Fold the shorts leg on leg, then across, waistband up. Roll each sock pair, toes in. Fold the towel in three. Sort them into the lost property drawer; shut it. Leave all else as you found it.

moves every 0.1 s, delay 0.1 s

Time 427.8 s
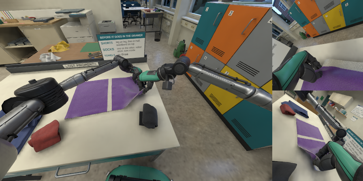C548 R507589330484598507410482539000t518537625i521551626m505546625r487546622l472549610e605555270 L499611373500600501431501428004t515468625i522449626m504448625r488448622l472446609e428556292 E506536

L498506497m500505500r500505500l500505500
L497506497t501490497i499505498m500502498
Lt502474491i498512495m501505497
Lt504462483i497519491m501509495
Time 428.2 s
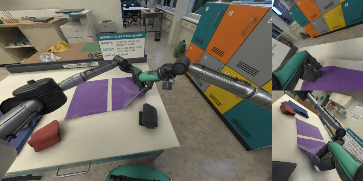C548 R507589330484598507410482539000t518537625i521551626m505546625r487546622l472549610e605555270 L499611373500600501431501428002t515467624i522450626m504450625r487453622l472451609e427557292 E506536

Lt505460480i497521489m501511494
L499506499
Li497522489
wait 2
L499503499m500512494
L499499500
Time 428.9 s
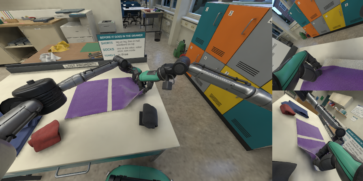C548 R507589330484598507410482539000t518537625i521551626m505546625r487546622l472549610e605555270 L499611372500600501431501428001t515465624i521449626m505449625r487453622l472451609e427557292 E506536

L499494501
R499500500 L499488502i497523489
R499500500499499499500 L499483504
L499481505499501500500
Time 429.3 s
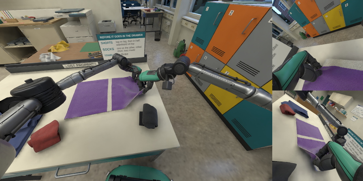C548 R507589330484598507410483539000t518537625i521551626m505546625r487546622l472549610e605555269 L499607373500600500431501428000t515465624i521450626m504450626r487453622l472451609e427556292 E506536

R500500499499499499500 L497482507t505461480m501512494
R499499499500498499500 L495482510500502500500
R498498499500498499500 L493482513500502500500
R498498499499498499500 L492483513500502500500t505460480
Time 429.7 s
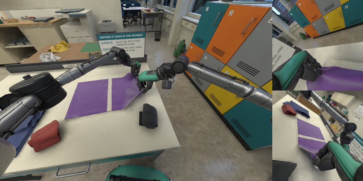C548 R507589329485599506409484537000t518537625i521551626m505545625r487546622l472549610e604555270 L497600376500600500430500429000t515465624i522450626m504450626r487453622l472451609e428553293 E506536

R498498499499498499500 L491485512500502500500
R497497498499497498500 L490486510500503500500m501512493
R494496498499495498500 L489487507500504500500i497523488m501513493
R492496497499493497500 L488486505501505500500
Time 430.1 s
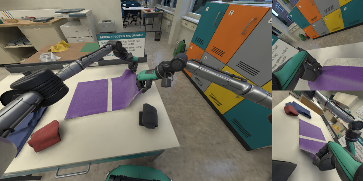C548 R506588329487599504407487534000t518537625i521551626m505545625r487546622l472549610e603554272 L493594381500600499427500432000t516465625i522450626m505450626r487453622l472451609e431550294 E506536

R489495497499492497500 L486487503501505501500
R485493495499492496500 L484488503500506501500
R481491495499491496500e483491514 L482488502500506500500
R478491494498491496500i498476488 L480489501500506500500
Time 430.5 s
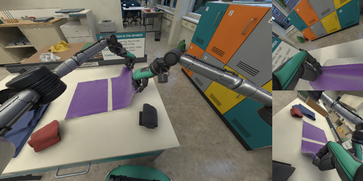C548 R500585328492600502403492523000t518537625i521552626m505545624r487546622l472549610e596552277 L487589381500600499421499439000t516465625i521449626m506450626r487453622l472451609e429547294 E506536

R478491493498492497500 L479490501501505500500
R480491493498493498500 L481492501501504500500
R484493494499494498500 L486494501501503500500
R488495494499496498500 L489496501500502500500
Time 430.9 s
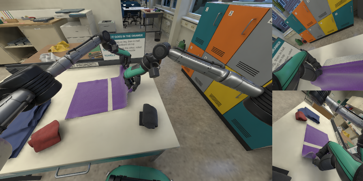C548 R492582326496600501401496513000t519538625i521552626m505544624r487546622l472549610e589550282 L480586381500600499417500444000t516465625i521449626m506450626r487453622l472451609e426546294 E506536

L493498501
R498499496
R500500496499499500500
hold
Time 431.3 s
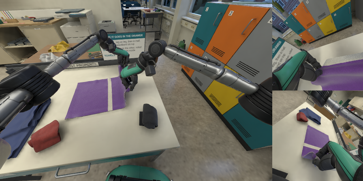C548 R491581326497600501401497512000t519538625i521552626m505544624r487546622l472549610e587549283 L479585380500600499416500445000t516464625i521449626m506450626r487453622l472451609e426546293 E506536

hold
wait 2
R497501497 L496499502
R493502496498498499500 L493500501501501501500
R489503496498497498500 L489501499
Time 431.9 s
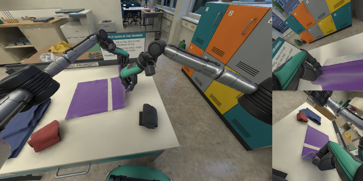C548 R489581326497600501401497511000t519538625i521552626m505544624r487546622l472549610e586549283 L478585380500600499416499446000t516464625i521449626m506450626r487453622l472451609e425546293 E506536

R486504495499496498500 L486501498501502500500
R484506495499495497500 L483502497501502500500e486500495
R482508495499494497500 L483503497501502500500
R481508496499494497500 L482504497501502500500
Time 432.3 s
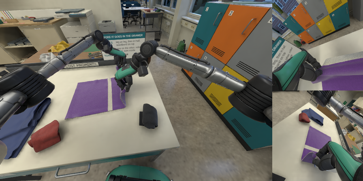C548 R483583325501600500400501505000t519538625i521552626m505544623r487546622l472549610e579549286 L472586378500600500415500448000t516464625i521449626m506450626r487453622l472451609e420547291 E506536

R481508496499494497500 L482505497501502500500
R482509495499494496500 L482505497501503500500
R482509495499495496500m500493496e480497505 L482505497501503500500
R482510495499495496500e480496504 L483507497501503500500
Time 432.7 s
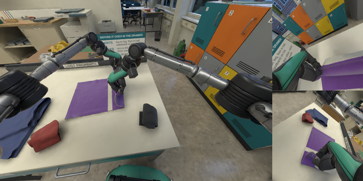C548 R476587324506600499400506497000t519538625i521552626m505543623r487546622l472549610e570548288 L465588377500600501412500452000t516464625i521449626m506450626r487453622l472451609e416548289 E506536

R483510495500495497500 L483508498501503499500
R483511494500495496500 L484508498501503499500
R484512494500496496500 L484510498501503499500
R484512495500495496500 L484511498501503499500
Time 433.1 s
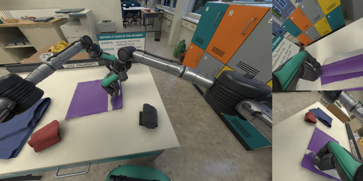C548 R470590322510599500401510491000t519538625i521552626m504542622r487546622l472549610e564548289 L460591375501600501411502455000t516464625i521448626m506450626r487453622l472451609e413550287 E506536

R484513495500495496500 L484511498501503498500
R485513495500496497500 L485511498501503498500
R488511495500497497500e485496500 L487511499501502499500
R491509496499497498500e488493501 L491508499501502500500
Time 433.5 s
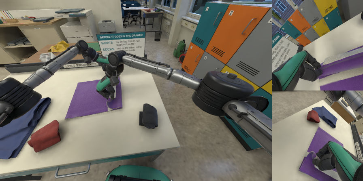C548 R464596321516599502402516485000t519538625i521552626m504542622r487546622l472549610e554548289 L453597374504600502409505459000t517464625i521448626m506450626r487453622l472451609e411553285 E506536

R494506497e491494501 L494505500501501500500
R497504497500499499500 L496503500
L498500501
hold
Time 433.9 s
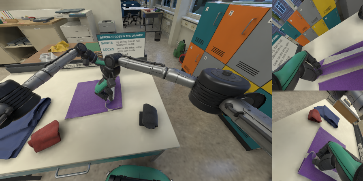C548 R462598321517598503403518484000t519538625i521552626m504542622r487546622l472549610e552546289 L452598374504600503408505460000t517464625i521448626m506450626r487453622l472451609e410553284 E506536

hold
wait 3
R502497498499500501500 L502497501
R505495499499501501500 L505494502
R510492501499502501500 L510491502500499501500
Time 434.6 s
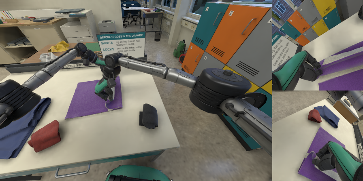C548 R463597321516599502403517484000t519538625i521552626m504542622r487546622l472549610e552546289 L452598374504600503408505460000t517464625i521448626m506450626r487453622l472451609e410553284 E506536

R514489502499502502500 L513489503500498501500
R517487503499503503500 L517487503500498502500
R519487503499503503500 L519487503499497502500
R521488504499504503500 L520488503
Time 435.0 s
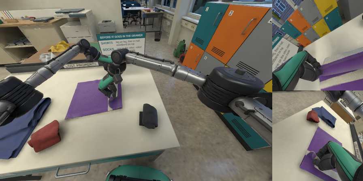C548 R469592323513599501402513488000t519538625i521552626m504542622r487546622l472549610e561545289 L459593375502600502410503458000t517464625i521448626m506450626r487453622l472451609e413551287 E506536

R522490504499504503500 L521490502499498501500
R522493504499504503500 L520493502499497502500e509493506
R521496504499503502500 L521495503500497502500e509493506
R521499504500503502500 L521497503500497501500
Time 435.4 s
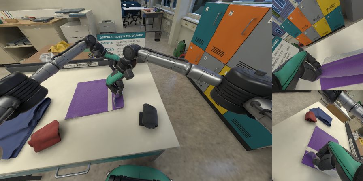C548 R477589325509600500401509493000t519538625i521552626m504542622r487546622l472549610e568546289 L466590376500600500411500455000t516464625i521448626m506450626r487453622l472451609e416549289 E506536

R521500504500503503500e522501495 L521499502500497500500
R522500505500504503500 L521501502500496500500
R523501505499504503500 L522501502500496500500
R523502504499503503500 L522502502501497500500
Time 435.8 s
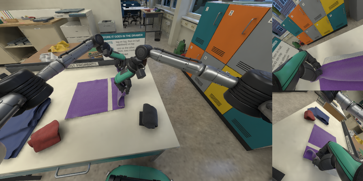C548 R487589327504600499400504498000t519538625i521552626m504542622r487546622l472549610e579547286 L476590377500600500414500450000t516464625i521448626m506450626r487453622l472451609e421548291 E506536

R523503504500503502500 L521503502501497500500
R521505504500503502500 L520504502500497500500
R518505504500503502500 L517504502500497500500
R514504503500502502500 L513504502
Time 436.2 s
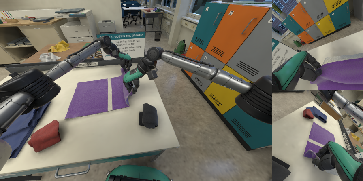C548 R495591329501600499400501502000t519538625i521552626m504542622r487546622l472549610e587549283 L484591379500600500416500446000t516464624i521448626m506450626r487453622l472451609e426549293 E506536

R510503502500502501500 L510503501501499500500
R505502500 L505502500
hold
hold
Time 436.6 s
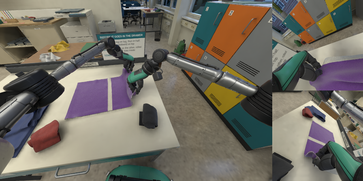C548 R498592330500600499400500504000t519538625i521552626m504542622r487546622l472549610e589550282 L487593379500600501416500445000t516464624i521448626m506450626r487453622l472451609e427549293 E506536

hold
hold
R497499500500499500500 L497499499499500500500
R494498499500499499500 L494498499
R490497498500498498500 L489497498500501500500
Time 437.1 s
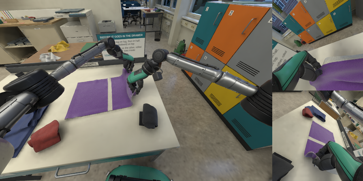C548 R497592330500600499400500503000t519538625i521552626m504542622r487546622l472549610e588550282 L486592379500600500416500445000t516464624i521448626m506450626r487453622l472451609e427549293 E506536

R486497497501498497500 L486497497500503500500
R483498496501497497500e486492508 L483498497499503500500
R481498496500496497500 L482499497499503500500
R480498497500496497500 L481499496500503499500
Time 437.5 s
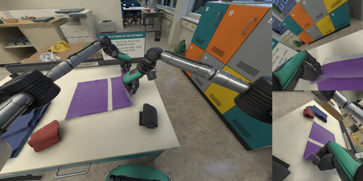C548 R491591328504600500400504500000t519538625i521552626m504542622r487546622l472549610e582547285 L480591378500600500415500448000t516464624i521448626m506450626r487453622l472451609e423550292 E506536

R480499496501497496500 L481499496500503498500
R480501496501497496500 L480501496500503498500e487499494
R481502496500496496500 L480503496501503498500
R482504496500496497500 L482504497501503498500
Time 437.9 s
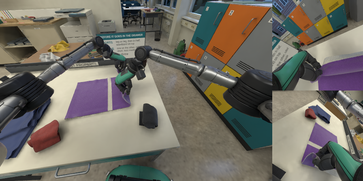C548 R484591327509600501400509496000t519538625i521552626m504542622r487546622l472549610e576546287 L473592376502600500413502451000t516464624i521448626m506450626r487453622l472451609e419550290 E506536

R485505496500497497500 L484505498501503498500
R489504497500498498500 L489503499
R492502498 L492502499
R496501498501499499500
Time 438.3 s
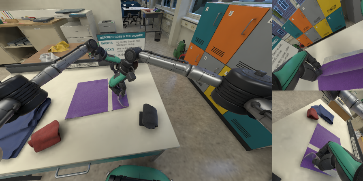C548 R478593325513599501401513491000t519538625i521552626m504541622r487546622l472549610e568546289 L466594375504600502411505455000t516464624i521448626m506450626r487453622l472451609e415552287 E506536

L499500499
hold
R500500500
hold
hold
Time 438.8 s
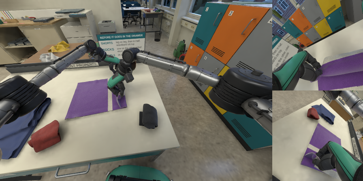C548 R477593325514599502401514490000t519538625i521552626m504541622r487546622l472549610e567546289 L466594375504600501411505455000t516464624i521448626m506450626r487453622l472451609e414552287 E506536

hold
R498500499 L498500499501501499500
R495501499500500499500 L495501499501501498500
R491502498500499498500 L490503498501501498500
R488503497500499497500 L488503498501501498500
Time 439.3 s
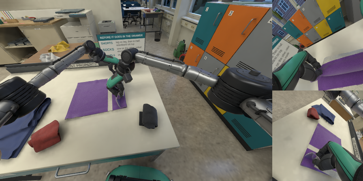C548 R476594325515599502402515490000t519538625i521552626m504541622r487546622l472549610e566546289 L464595375506600502411506456000t516464624i521448626m506450626r487453622l472451609e413552287 E506536

R486505497500499496500 L486505497502502497500
R485506497500499495500 L485506497502502496500
R485507497500498495500 L484507497502502496500
R485507497500498496500 L484507497502502496500
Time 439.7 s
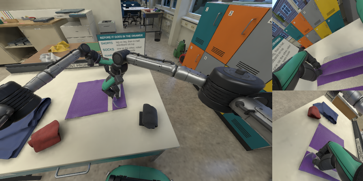C548 R469596324521598502403521488000t519538625i521552626m504541622r487546622l472549610e556545289 L458597373511599505410512458000t516464624i521448626m506450626r487453622l472451609e409555283 E506536

R486508497501498496500 L485508497502502496500
R486509497501499497500 L486509497502502496500
R487509497501499497500 L486510497501502496500
R488510497500498497500 L486510497501502496500
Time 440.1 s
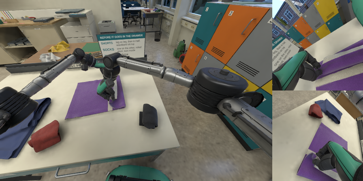C548 R464600323526596503404526487000t519538625i521552626m504541622r487546622l472549610e548546289 L452601372517598507410518461000t516464624i521448626m506449626r487453622l472451609e407558281 E506536

R489510497500498497500 L488510497501502496500
R490510498501498497500 L490509497502502496500
R493507498501499498500 L493507497
R495505498 L495505498501501498500
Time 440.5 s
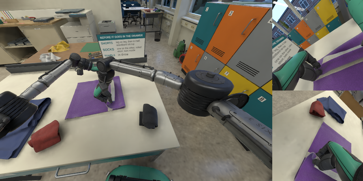C548 R460604322530595505406530484000t519538625i521552626m504541622r487546622l472549610e542547287 L448605371522597509410524464000t516464624i521448626m506449626r487453622l472451609e406560279 E506536

hold
hold
hold
hold
hold
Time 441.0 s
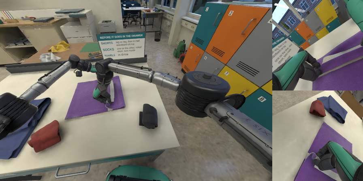C548 R459605322530595505406530485000t519538625i521552626m504541622r487546622l472549610e541547287 L448605371523597509410525465000t516464624i521448626m506449626r487453622l472451609e406561279 E506536

R500500500
hold
L501499501
R501499500 L502498501500500501500
R502498500 L505497501
R504497500500500499500 L507496501500499501500
R504497500 L510496502499498502500
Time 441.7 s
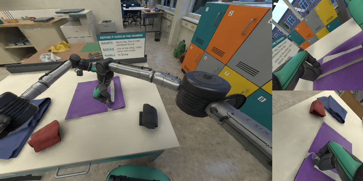C548 R460604322530595505406530484000t519538625i521552626m504541622r487546622l472549610e542547287 L449605371522597509410524464000t516464624i521448626m506449626r487453622l472451609e406561279 E506536

R504498500e504495502 L511496502499498502500
R504499500 L511496502e501495503
R505499500 L511497502500499501500
R504499500 L511498502500499501500
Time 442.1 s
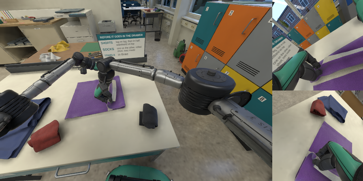C548 R462604322531595505406531485000t519538625i521552626m504541622r487546622l472549610e543545288 L454603372520598508410521462000t516464624i521448626m506449626r487453622l472451609e407559280 E506536

R504500500 L511500501
R504500501 L510500502
R504500501 L509500502
R502501500 L507501501
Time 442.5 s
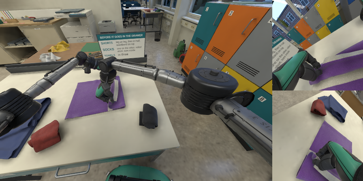C548 R463604322531595505406531485000t519538625i521552626m504541622r487546622l472549610e545545288 L457603373519598508410521461000t516464624i521448626m506450626r487453622l472451609e408559281 E506536

R501501499 L505500500
R501500499 L503500500
hold
hold
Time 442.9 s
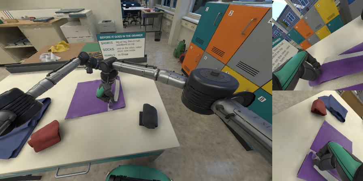C548 R464604322531595505406531485000t519538625i521552626m504541622r487546622l472549610e545546288 L459604373519598508410521461000t516464624i521448626m506449626r487453622l472451609e409559282 E506536

hold
R502497500 L502498500500500501500
R505494501500500501500 L504495501499499502500
R510490502500501503500 L507492501499499502500
R513487503500502504500 L510491501499499503500
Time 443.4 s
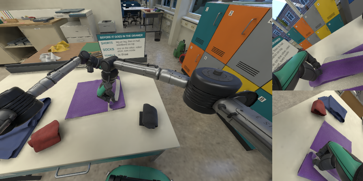C548 R466602323529596505406529485000t519538625i521552626m504541622r487546622l472549610e549545289 L461602374517598507410519460000t516464624i521448626m506450626r487453622l472451609e410558283 E506536

R516485503500502504500 L513490502499499504500
R518485503499502504500 L515490503498498504500
R520487503499502504500 L516491503498498504500
R520489504499502505500 L517493503498498505500
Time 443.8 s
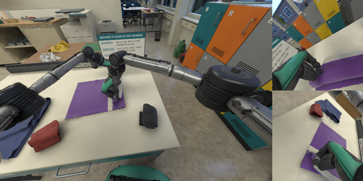C548 R472597324524597504404524487000t519538625i521552626m504541622r487546622l472549610e556544289 L465599375512599506410513458000t516464624i521448626m506450626r487453622l472451609e412556285 E506536

R520492504499503505500 L518495503498498505500
R521496504499503504500 L518497503498498504500
R522498504500503504500 L519498503499498503500
R522499504500503504500e525502495 L520501503499498503500
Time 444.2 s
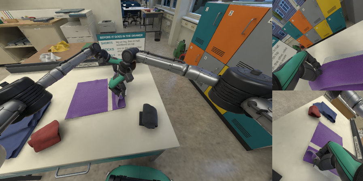C548 R481594326517599502402517491000t519538625i521552626m504541622r487546622l472549610e569546289 L473597376506600502411506455000t516464624i521448626m506450626r487453622l472451609e418553289 E506536

R522500504499503504500e525502494 L520502503499498503500
R522501504499502504500e524503493 L521503503499498503500
R521502504500502504500 L520504503499498503500
R518501503500502504500 L518504503500498502500
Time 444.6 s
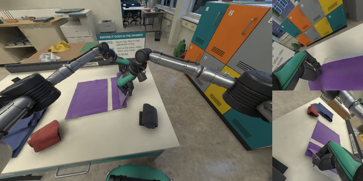C548 R490594328511599501401511495000t519538625i521552626m504541622r487546622l472549610e579547286 L481599378501600500412501452000t516464624i521448626m506450626r487453622l472451609e425552292 E506536

R514501502500502503500 L514504502500498501500
R510501501 L509504501500499501500
L505501500
R502500500
